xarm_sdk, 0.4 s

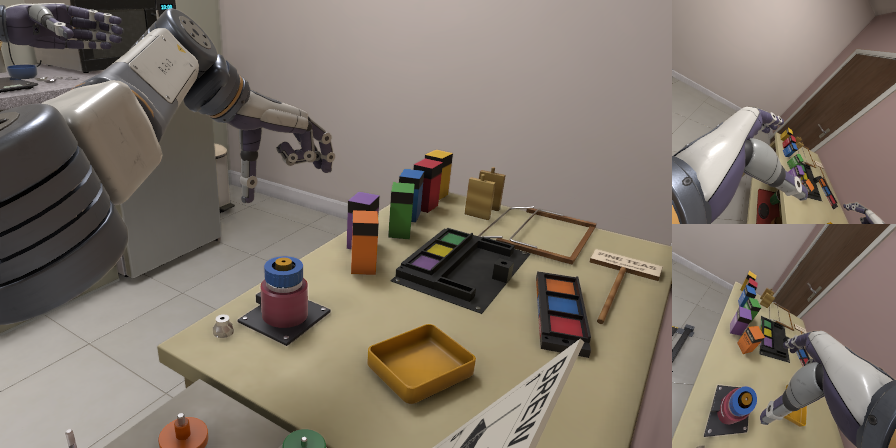R 554 -405 225, 19 -8 -98, 92 -34 21, 96, tips 15 -12 123, 23 106 124, 6 106 125, -10 40 66, -21 39 60. L 587 49 386, 28 -94 -17, -96 -27 -6, 96, tips 15 12 123, 21 -106 124, 4 -106 125, -13 -107 122, -28 -104 102. Camera 30 -847 471, 75 51 -42, 57 -82 2
right.set_servo_cartesian([554.1, -405.4, 224.6, 168.1, 0.1, 69.4])
right.set_gripper_position(850)
right.move_thumb(15.0, -12.3, 123.0)
right.move_index(23.2, 105.5, 124.3)
right.move_middle(6.1, 106.3, 125.3)
right.move_ring(-9.8, 40.1, 66.3)
right.move_little(-21.5, 38.6, 59.9)
left.set_servo_cartesian([586.8, 48.7, 385.8, -160.5, -79.4, -93.3])
left.set_gripper_position(850)
left.move_thumb(15.0, 12.0, 123.1)
left.move_index(21.1, -105.6, 124.2)
left.move_middle(4.0, -106.2, 125.3)
left.move_ring(-12.6, -106.9, 121.5)
left.move_little(-28.1, -104.4, 102.2)

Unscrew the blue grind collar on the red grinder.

right.set_servo_cartesian([551.5, -404.1, 199.1, 169.9, -1.1, 62.3])
right.set_gripper_position(651)
right.move_thumb(15.1, 4.2, 124.7)
right.move_index(24.2, 89.4, 125.3)
right.move_middle(6.1, 91.6, 125.4)
right.move_ring(-9.8, 40.2, 66.2)
right.move_little(-21.3, 38.6, 59.8)
left.set_servo_cartesian([586.7, 48.6, 385.8, -160.4, -79.4, -93.4])
